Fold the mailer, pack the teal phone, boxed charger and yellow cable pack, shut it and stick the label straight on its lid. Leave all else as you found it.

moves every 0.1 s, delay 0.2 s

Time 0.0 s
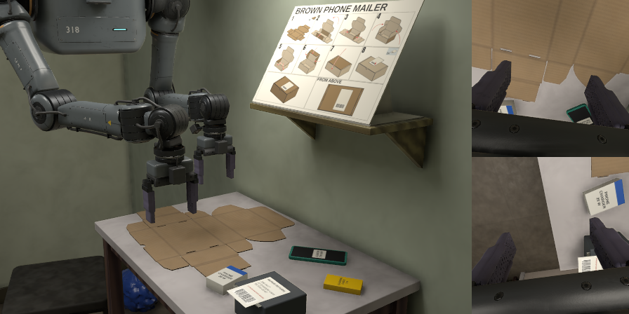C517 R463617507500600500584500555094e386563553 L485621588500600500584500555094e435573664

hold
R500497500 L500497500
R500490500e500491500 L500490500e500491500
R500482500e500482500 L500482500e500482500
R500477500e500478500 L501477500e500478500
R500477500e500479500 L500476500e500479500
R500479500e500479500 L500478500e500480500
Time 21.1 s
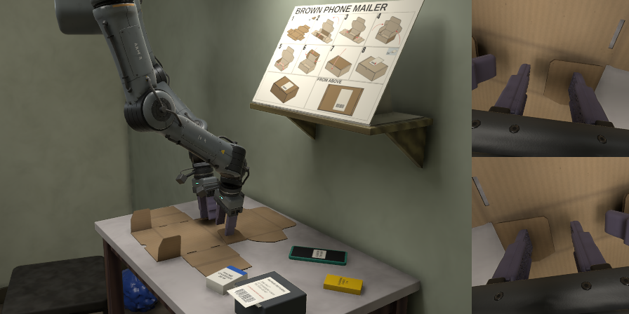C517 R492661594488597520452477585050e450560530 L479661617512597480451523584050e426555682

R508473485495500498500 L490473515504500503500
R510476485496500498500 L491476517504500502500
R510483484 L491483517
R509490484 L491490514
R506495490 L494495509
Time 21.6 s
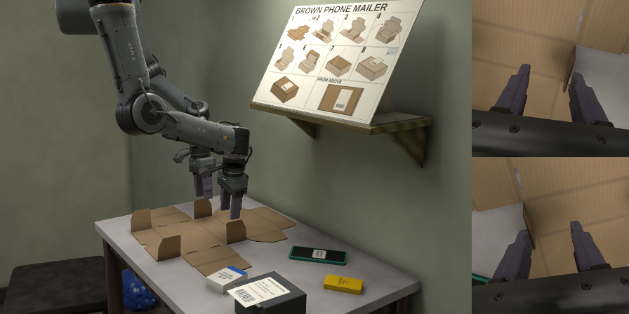C517 R497646586493599512451486586050e446560523 L474646625508599488451514586050e421553690

L498498503
R500500499
hold
R500500496 L497501502
R501501479 L481501511500500501500e491493514
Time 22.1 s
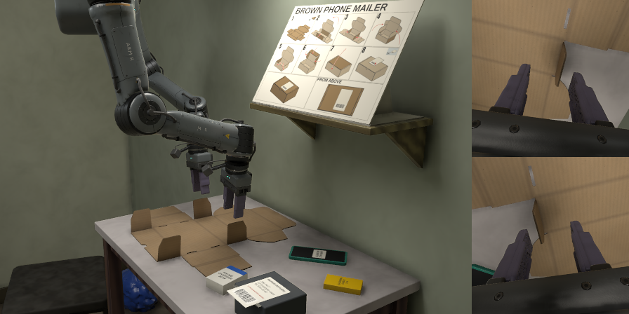C517 R498644582493599512451486586050e446560521 L472644628507599488451514586050e419551694

R501502459 L464502521
R501503449499500500500 L456503526501500500500
R502503449 L455503526501500500500
R503504452499500499500 L459503525
R503505456 L464505524501500501500
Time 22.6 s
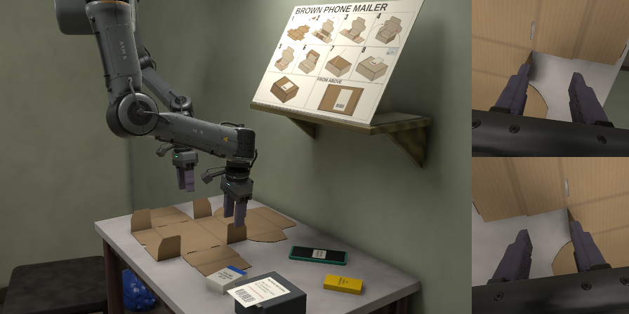C517 R499645565493599511451487586050e443560513 L457645637507599489451513586050e411546702

R503510467499500499500 L474510519
R506514479498500499500 L485515514501500501500
R506517487 L491518512502500501500
R506519490498500499500 L493519510502500501500e503503497
R505521491 L495521507502500501500
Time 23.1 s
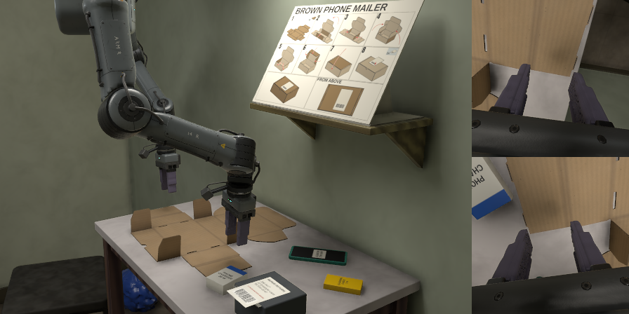C517 R500649547495599509451489586050e441557502 L443649647505599490450511586050e402539711

R504523494499500499500 L498522506
R502525497 L498525503
R500525500 L499525501
R499519501 L501518500
R500510502 L502510498
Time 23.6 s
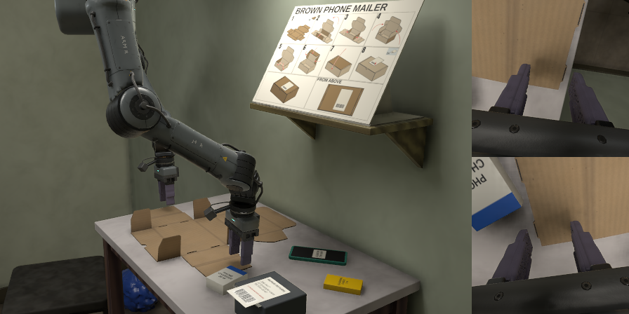C517 R503661543496600507451492587050e446556503 L441661651504600493450508586050e403542707

R498504504 L502504496
R496501506 L502501495
R495500507 L503500495
R495499507 L504498494
R495490508 L505490491
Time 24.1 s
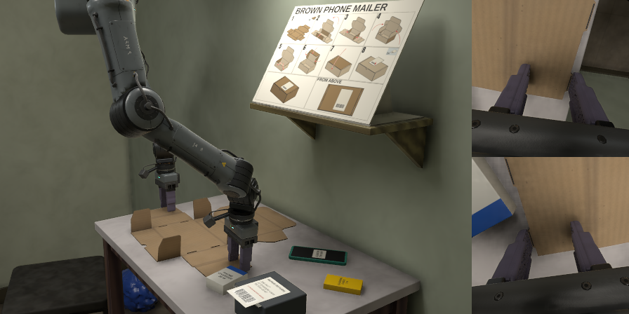C517 R502667544496600507451492587051e447557506 L441667650504600493450508586051e404545703

R494482509 L506481489
R493479512501499501500 L508477487498500499500
R491480515 L510477484e503496505
R489482518 L512479481
R489484517503499502500 L511482482
